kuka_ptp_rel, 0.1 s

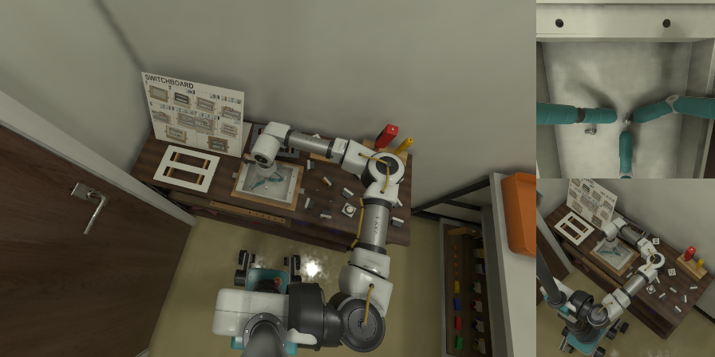R joints 99 19 -99 92 -90 81 -69, 516 43 -4, 0 0 -100, 78 -63 0, 21, tips 0 -17 167, 14 8 167, -15 9 168. Torso joints 237. Base. Camera 163 1 953, 36 3 -93, 9 -100 0

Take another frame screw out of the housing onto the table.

PTP_REL {A1 -0.09, A2 -0.06, A3 0.00, A4 -0.21, A5 0.12, A6 0.01, A7 -0.25}
GRIP(21.2)
